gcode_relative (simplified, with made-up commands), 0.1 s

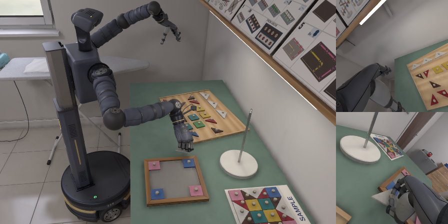R 323 -636 872, 1 -5 -100, -6 -100 4, 3, tips 18 34 106, 19 58 108, 7 45 62, -10 42 56, -22 41 51. L 538 -91 1218, 0 0 -100, -100 0 0, 96, tips 15 12 123, 21 -106 124, 4 -106 125, -13 -107 122, -28 -104 102. Base. Camera -251 -1422 1740, 42 72 -56, 87 -49 2

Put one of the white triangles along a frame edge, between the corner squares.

T1 G91 G1 X-21.4 Y-4.7 Z0.4 A0.0 B0.0 C-4.3 S0.0
